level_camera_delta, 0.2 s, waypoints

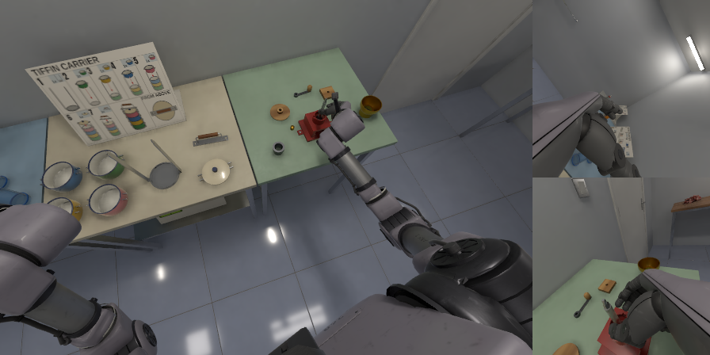R 223 643 525, -48 69 55, 84 18 51, 28, tips 15 26 124, 22 67 125, 5 71 125, -11 40 66, -27 38 60. L -549 301 101, -70 -9 71, 72 -9 69, 96, tips 15 12 123, 26 -105 124, 5 -106 125, -16 -106 122, -40 -102 103. Base. Camera 784, 0 93 36, 100 0 0

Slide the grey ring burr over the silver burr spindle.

R511478488500500500498t500500500i500500500m500498500r500499501l500500500 L500500500 B500500500
